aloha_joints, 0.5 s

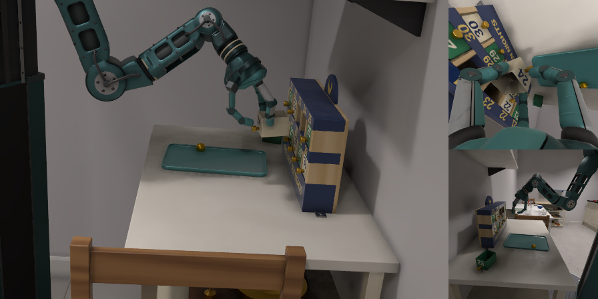R joints -40 13 114 -34 -84 -122, 470 251 168, 28 24 -93, -91 37 -18, 48, tips 0 -37 152, 17 10 148, -35 20 152. Torso joints 781. Base. Camera 1025 -971 583, -43 83 -35, 87 48 7
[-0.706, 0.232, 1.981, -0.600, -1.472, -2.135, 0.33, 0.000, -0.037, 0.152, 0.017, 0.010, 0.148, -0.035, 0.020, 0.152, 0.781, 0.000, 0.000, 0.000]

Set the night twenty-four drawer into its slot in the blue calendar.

[-0.671, 0.286, 1.939, -0.686, -1.521, -2.063, 0.23, 0.000, -0.024, 0.149, 0.017, 0.009, 0.148, -0.017, 0.010, 0.147, 0.781, 0.000, 0.000, 0.000]
